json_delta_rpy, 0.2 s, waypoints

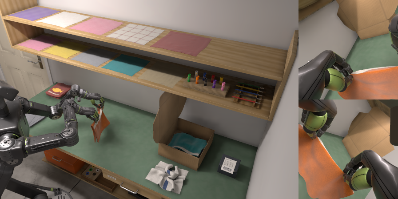R 532 61 230, 28 -8 -96, 95 -8 29, 0, tips 17 44 122, 21 58 125, 5 55 124, -12 52 122, -28 55 109. L 595 192 233, 29 -9 -95, -95 12 -30, 1, tips 15 -42 122, 20 -59 125, 4 -58 125, -13 -54 122, -28 -55 109. Base. Camera 430 -1365 1384, 27 77 -58, 94 -33 0

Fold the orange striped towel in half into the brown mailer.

{"right": {"position": {"x": 2.6, "y": -3.8, "z": 19.1}, "rotation": {"roll": -1.3, "pitch": -2.1, "yaw": 4.5}, "thumb": {"thumb_x": 0.2, "thumb_y": 11.4, "thumb_z": -5.0}, "index": {"index_x": -0.6, "index_y": -10.8, "index_z": -4.0}, "middle": {"middle_x": 0.1, "middle_y": -2.1, "middle_z": -1.0}, "ring": {"ring_x": 0.0, "ring_y": 0.3, "ring_z": 0.0}, "little": {"little_x": 0.1, "little_y": 0.8, "little_z": 0.0}}, "left": {"position": {"x": -8.2, "y": 1.6, "z": 19.9}, "rotation": {"roll": -1.2, "pitch": -2.6, "yaw": 4.5}, "grip": 0.00, "thumb": {"thumb_x": 2.2, "thumb_y": -11.5, "thumb_z": -4.9}, "index": {"index_x": -0.4, "index_y": 10.8, "index_z": -4.0}, "middle": {"middle_x": 0.2, "middle_y": 4.3, "middle_z": -1.9}, "ring": {"ring_x": 0.0, "ring_y": 0.1, "ring_z": 0.0}, "little": {"little_x": 0.1, "little_y": 0.0, "little_z": 0.0}}}
